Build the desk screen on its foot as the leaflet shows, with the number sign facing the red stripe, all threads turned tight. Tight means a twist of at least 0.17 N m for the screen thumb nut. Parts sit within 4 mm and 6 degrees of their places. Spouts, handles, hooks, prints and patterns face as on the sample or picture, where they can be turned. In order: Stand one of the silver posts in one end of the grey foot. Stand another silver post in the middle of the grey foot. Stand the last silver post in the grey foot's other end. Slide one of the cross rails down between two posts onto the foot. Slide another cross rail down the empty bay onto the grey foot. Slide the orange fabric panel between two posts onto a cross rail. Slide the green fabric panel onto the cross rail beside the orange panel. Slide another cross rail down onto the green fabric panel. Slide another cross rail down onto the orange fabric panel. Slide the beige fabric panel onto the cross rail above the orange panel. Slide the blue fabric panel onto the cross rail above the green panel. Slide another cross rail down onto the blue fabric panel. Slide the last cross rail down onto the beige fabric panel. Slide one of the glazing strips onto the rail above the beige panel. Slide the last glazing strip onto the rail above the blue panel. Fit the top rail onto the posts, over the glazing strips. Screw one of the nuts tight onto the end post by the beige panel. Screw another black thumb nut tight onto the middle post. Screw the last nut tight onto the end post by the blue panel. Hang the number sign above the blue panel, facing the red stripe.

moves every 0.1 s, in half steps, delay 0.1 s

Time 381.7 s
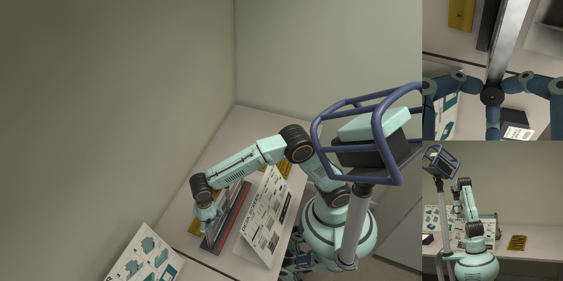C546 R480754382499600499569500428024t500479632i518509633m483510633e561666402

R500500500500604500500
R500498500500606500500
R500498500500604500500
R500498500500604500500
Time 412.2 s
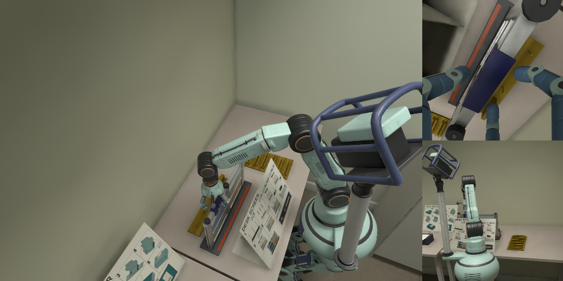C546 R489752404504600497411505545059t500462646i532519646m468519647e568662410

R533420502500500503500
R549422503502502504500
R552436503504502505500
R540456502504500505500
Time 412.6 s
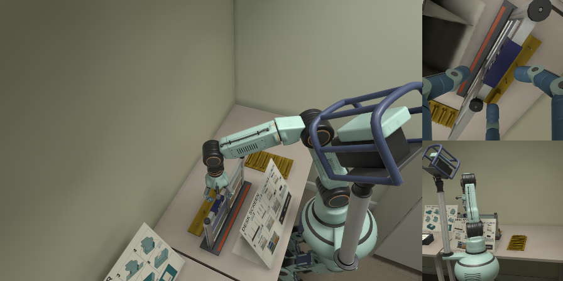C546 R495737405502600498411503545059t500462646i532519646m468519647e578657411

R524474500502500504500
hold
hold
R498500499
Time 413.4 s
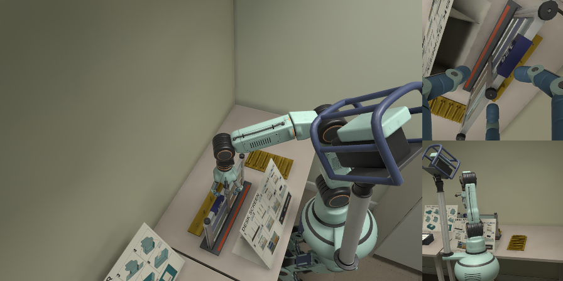C546 R501730405499600499411499546059t500462646i532519646m468519647e587654411

hold
hold
hold
hold
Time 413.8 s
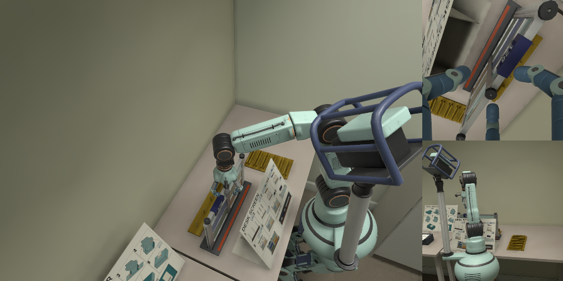C546 R501730405499600499411499546059t500462646i532519646m468519647e587654411

done
